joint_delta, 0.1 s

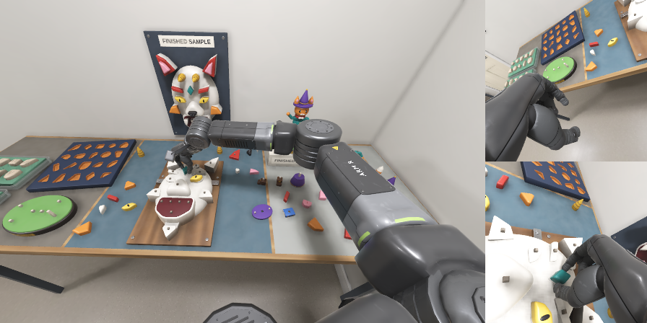R joints 88 19 -93 75 70 -50 28, 599 7 83, 2 0 -100, 81 58 1, 12, tips 16 27 124, 15 65 125, 7 45 63, -10 43 55, -22 42 51. L joints 86 118 -65 137 93 -67 23, 274 419 224, 0 0 -100, -100 0 0, 24, tips 15 -20 124, 15 -74 125, 6 -44 74, -10 -40 66, -21 -39 59. Torso joints 293. Base. Camera 90 -27 550, 69 -27 -68, -35 -94 2

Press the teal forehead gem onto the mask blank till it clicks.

R500500500500500500500505t500497500i500505500m500499504r500498504l500499503 Lt500500500i500500500m500500501r500500499l501500500
